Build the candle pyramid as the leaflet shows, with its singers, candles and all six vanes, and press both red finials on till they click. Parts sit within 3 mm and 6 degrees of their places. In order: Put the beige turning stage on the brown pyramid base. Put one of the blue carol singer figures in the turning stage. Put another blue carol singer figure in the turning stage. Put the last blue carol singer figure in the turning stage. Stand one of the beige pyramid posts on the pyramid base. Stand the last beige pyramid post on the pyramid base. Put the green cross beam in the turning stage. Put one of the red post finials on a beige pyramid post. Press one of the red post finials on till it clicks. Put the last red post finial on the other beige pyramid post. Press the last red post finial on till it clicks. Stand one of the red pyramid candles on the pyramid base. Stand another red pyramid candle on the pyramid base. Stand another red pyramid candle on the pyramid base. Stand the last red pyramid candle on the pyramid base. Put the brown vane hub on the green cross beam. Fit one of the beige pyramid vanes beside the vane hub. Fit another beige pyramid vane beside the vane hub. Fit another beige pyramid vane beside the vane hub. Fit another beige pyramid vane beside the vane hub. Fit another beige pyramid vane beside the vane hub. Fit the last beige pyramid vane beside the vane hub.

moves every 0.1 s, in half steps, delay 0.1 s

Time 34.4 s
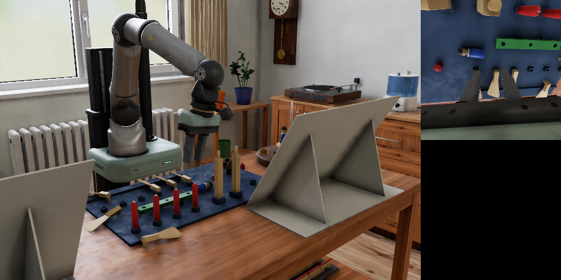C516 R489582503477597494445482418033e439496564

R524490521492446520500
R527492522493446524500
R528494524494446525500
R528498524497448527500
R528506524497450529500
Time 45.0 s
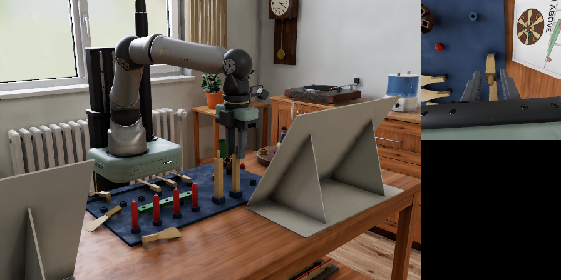C516 R517582494500600500564500423031e443514546

R500524500
hold
R500500500
R500500500500500500470
hold
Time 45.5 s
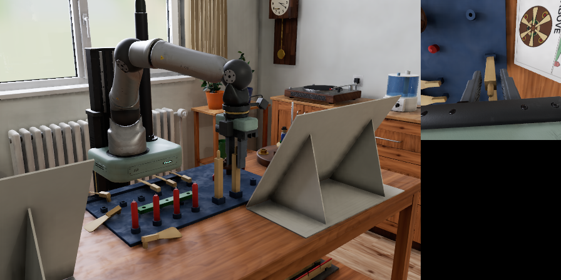C516 R517584494500600500564500423015e443515546

hold
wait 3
R501490502
R501478502
R500470500
R501470502
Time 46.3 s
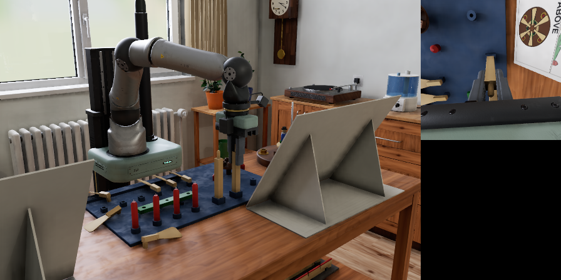C516 R517581495500600500564500423015e443514547

R507476514
R519482531e503492509
R536482560500498500500
R549482587
R560484604500496500500
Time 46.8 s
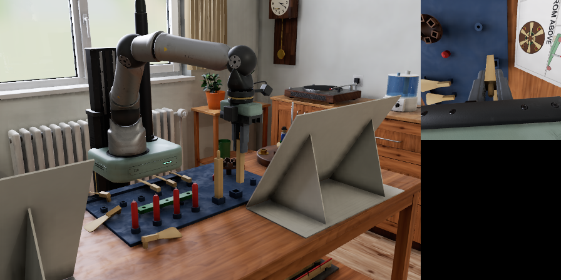C516 R522574504500600500564500424015e445509551

R561486608500496500500
R561486608500496500500
R562488610500496500500e533488529
R562490610502496499500
R562488610502494499500
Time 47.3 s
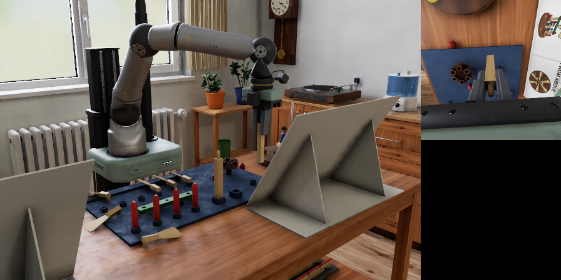C516 R540571535500600499567500426015e454504561

R562488610
R558492600500496500500
R544496578
R531502553
R516512526
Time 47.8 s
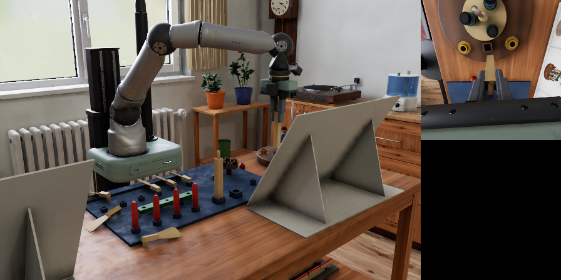C516 R555569561500600499570500428015e465504569

R505520509
R500514500
hold
hold
R500500500
R500504500
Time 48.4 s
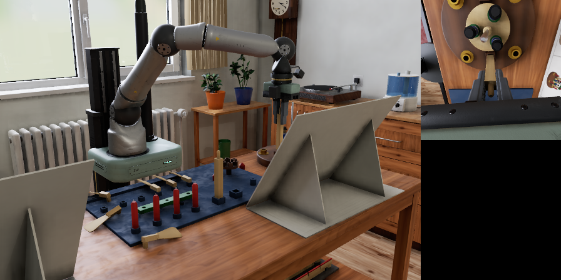C516 R556572563500600500570500428015e466505569

R500508500498500501500
R499508498
R500506500e500506494
R500506500
R500508500
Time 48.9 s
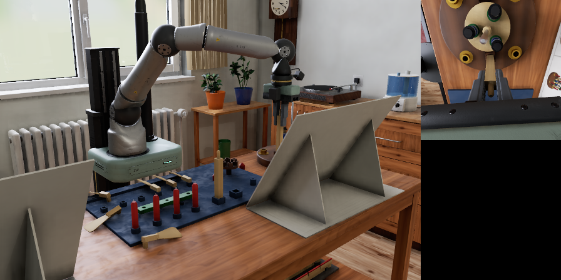C516 R556573563500600499570499428015e466506568

R500508500
R499510498
R499508498
R500508500
R500510500
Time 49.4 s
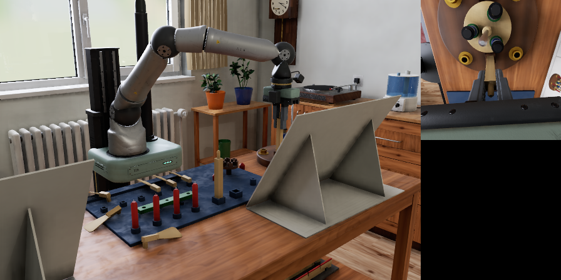C516 R556576563500600499570499428015e466507568

R500510500
R500508500
R500508500
R500510500
R500508500
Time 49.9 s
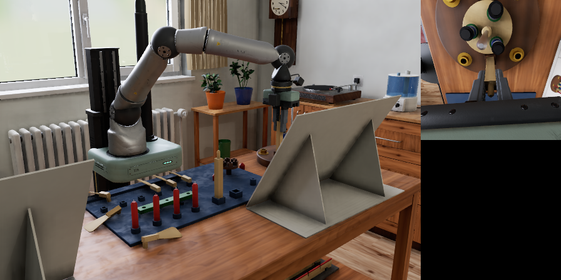C516 R556578563500600499570499428015e467507567

R500504500
hold
hold
R499502498500500500511
hold
R500502500
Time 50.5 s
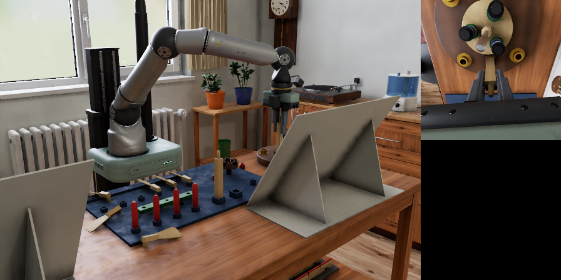C516 R556579563500600499570499428026e466507567

hold
hold
hold
R500488500
R500476500
R500470500
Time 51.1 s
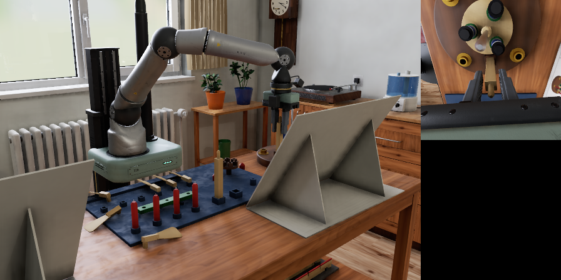C516 R556577563500600499570499428026e466506568

R501470502
R501470502
R500468500
R500468500
R500470500
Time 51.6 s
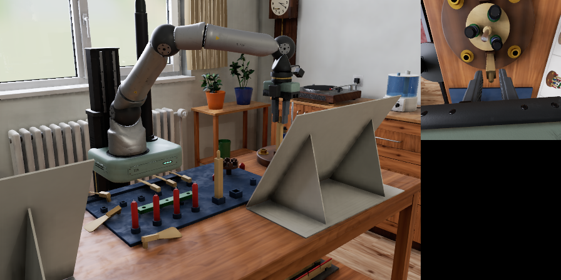C516 R556569563500600499570499428026e466505570

R494474494
R483478483
R464480458500502500500
R444484431e450486477
R430486408500502500500e441488470
